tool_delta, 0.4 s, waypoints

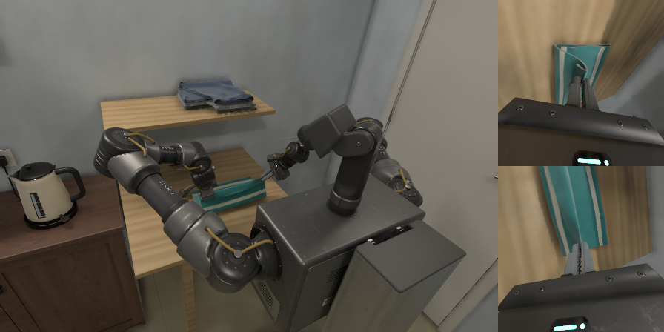R 119 693 990, -55 80 24, -41 -51 75, 4. L -122 692 857, -1 83 55, -39 -51 76, 5. Base. Camera 1623, 4 54 84, 100 -7 0

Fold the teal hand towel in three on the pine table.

R488526526486500495496 L507526528487500503502 B500500500
